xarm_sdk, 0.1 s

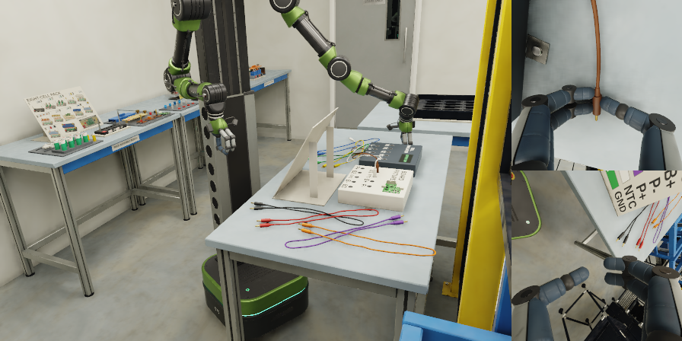R 258 -220 1006, 55 0 -84, 84 0 55, 18, tips 0 -19 130, 12 17 131, -12 17 131. L 427 630 860, 6 2 -100, -76 65 -3, 7, tips 0 13 129, 12 -11 131, -12 -11 131. Base. Camera 1572 -923 1505, -79 49 -36, 55 83 -7
right.set_servo_cartesian([257.7, -220.1, 1006.5, 146.9, 0.0, 89.9])
right.set_gripper_position(125)
right.move_thumb(0.0, -18.5, 129.6)
right.move_index(11.5, 17.1, 130.5)
right.move_middle(-11.5, 17.1, 130.5)
left.set_servo_cartesian([427.0, 629.7, 860.3, -178.2, 2.9, -130.5])
left.set_gripper_position(47)
left.move_thumb(0.0, 12.7, 128.5)
left.move_index(11.5, -11.4, 131.2)
left.move_middle(-11.5, -11.2, 131.3)
base.move(0.0, 0.0, 0.0)

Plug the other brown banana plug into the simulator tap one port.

right.set_servo_cartesian([258.1, -219.9, 1006.5, 147.0, 0.0, 89.9])
right.set_gripper_position(127)
right.move_thumb(0.0, -18.8, 129.7)
right.move_index(11.5, 17.2, 130.9)
right.move_middle(-11.5, 17.2, 130.9)
left.set_servo_cartesian([427.0, 628.0, 855.9, -177.9, 2.8, -130.7])
left.set_gripper_position(0)
left.move_thumb(0.0, 11.7, 127.6)
left.move_index(11.5, -9.4, 129.2)
left.move_middle(-11.5, -9.2, 129.3)
base.move(0.0, 0.1, 0.0)
